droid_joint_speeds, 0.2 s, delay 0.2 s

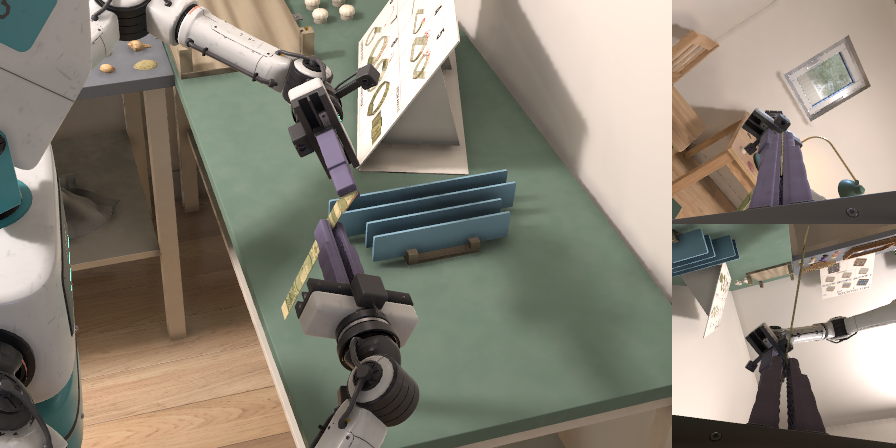R joints 50 40 -37 102 -48 55 -35, 463 -11 1075, 0 100 1, -93 -1 37, 8. L joints 110 49 -116 93 25 52 -39, 493 28 1111, -1 -100 5, -38 5 92, 1. Torso joints 264. Camera 221 -1030 1970, 18 74 -64, 98 -22 3

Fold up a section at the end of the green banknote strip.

[-0.05, -0.05, 0.13, 0.02, -0.10, 0.07, -0.60, 0.93, 0.04, -0.01, -0.05, 0.00, 0.03, 0.00, 0.20, 1.00, 0.002]
